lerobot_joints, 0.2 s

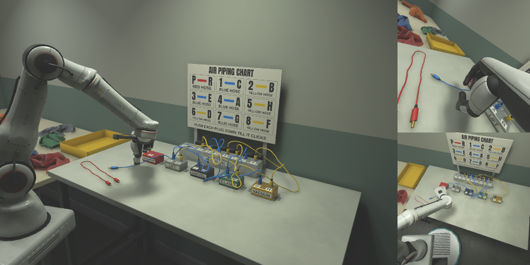R joints 41 15 119 -91 -64 82, 561 -170 67, 21 22 -95, 87 41 29, 10, tips 24 44 155, 25 89 157, 9 62 105, -14 57 94, -31 56 84. Torso joints 471. Base. Camera -599 -744 596, 93 22 -30, 24 -97 1
{"j1.pos": 41.3, "j2.pos": 15.0, "j3.pos": 119.0, "j4.pos": -91.0, "j5.pos": -63.6, "j6.pos": 81.8, "grip.pos": 7, "thumb_x.pos": 24.3, "thumb_y.pos": 44.4, "thumb_z.pos": 155.0, "index_x.pos": 24.9, "index_y.pos": 89.4, "index_z.pos": 156.8, "middle_x.pos": 8.8, "middle_y.pos": 61.7, "middle_z.pos": 105.2, "ring_x.pos": -14.1, "ring_y.pos": 56.9, "ring_z.pos": 94.1, "little_x.pos": -30.7, "little_y.pos": 55.6, "little_z.pos": 84.2, "t1.pos": 471.1, "forward.pos": 0.0, "left.pos": 0.0, "turn_left.pos": 0.0}

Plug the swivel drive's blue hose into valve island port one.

{"j1.pos": 36.8, "j2.pos": 18.1, "j3.pos": 115.1, "j4.pos": -96.3, "j5.pos": -65.2, "j6.pos": 99.5, "grip.pos": 7, "thumb_x.pos": 24.5, "thumb_y.pos": 43.8, "thumb_z.pos": 155.2, "index_x.pos": 24.5, "index_y.pos": 89.3, "index_z.pos": 156.7, "middle_x.pos": 8.9, "middle_y.pos": 61.7, "middle_z.pos": 105.1, "ring_x.pos": -14.2, "ring_y.pos": 56.9, "ring_z.pos": 93.3, "little_x.pos": -30.1, "little_y.pos": 55.6, "little_z.pos": 84.1, "t1.pos": 471.1, "forward.pos": -0.1, "left.pos": 0.0, "turn_left.pos": 0.0}
